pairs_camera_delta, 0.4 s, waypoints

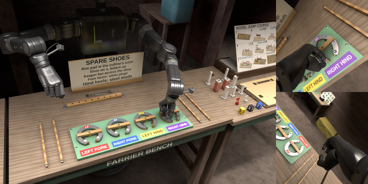R -346 17 988, -7 80 59, 69 46 -55, 10, tips 17 29 106, 17 65 108, 7 43 74, -10 40 66, -22 39 59. L 179 141 1304, 3 96 26, 28 24 -93, 4, tips 15 -36 124, 24 -56 126, 6 -54 125, -10 -43 56, -22 -42 51. Base. Camera 920, 7 -81 -59

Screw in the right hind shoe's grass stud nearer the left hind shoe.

R: position x=+0 y=+0 z=+0 rotation rx=+0.0 ry=-0.4 rz=-0.2 grip=+1 thumb thumb_x=+0 thumb_y=+0 thumb_z=+0 index index_x=+0 index_y=+0 index_z=+0 middle middle_x=+0 middle_y=+0 middle_z=-1 ring ring_x=+0 ring_y=+0 ring_z=+0 little little_x=+0 little_y=+0 little_z=+0 | L: position x=+1 y=-1 z=-2 rotation rx=+0.1 ry=-2.8 rz=-2.3 grip=+3 thumb thumb_x=+0 thumb_y=+2 thumb_z=+0 index index_x=+0 index_y=-2 index_z=+0 middle middle_x=+0 middle_y=-2 middle_z=+0 ring ring_x=+0 ring_y=+0 ring_z=+0 little little_x=+0 little_y=+0 little_z=+0 | base forward=-1 left=+0 turn_left=+0.0
